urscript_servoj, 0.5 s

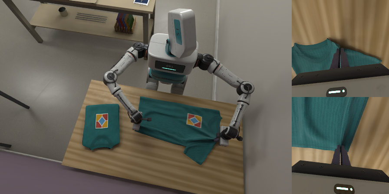R joints 97 27 -110 83 99 -74 -39, 520 -147 38, -1 0 -100, 100 3 -1, 4. L joints 92 63 -103 78 93 -79 107, 502 452 39, 1 0 -100, 100 3 1, 4. Torso joints 324. Base. Camera 825 -18 1384, -38 -8 -92, -21 98 0
servoj([1.6933, 0.4737, -1.9231, 1.4403, 1.7298, -1.2994, -0.6752]) # right
rq_move(246) # right
servoj([1.6126, 1.0996, -1.7963, 1.3654, 1.6253, -1.3769, 1.8597]) # left
rq_move(246) # left
set_torso([0.324])
set_base([0.000, 0.000, 0.0000])

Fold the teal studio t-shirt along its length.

servoj([1.8149, 0.5451, -1.8907, 1.5635, 1.8072, -1.4045, -0.6388]) # right
rq_move(243) # right
servoj([1.7264, 1.2344, -1.7373, 1.5414, 1.6116, -1.5067, 1.9032]) # left
rq_move(244) # left
set_torso([0.322])
set_base([0.000, 0.000, 0.0001])
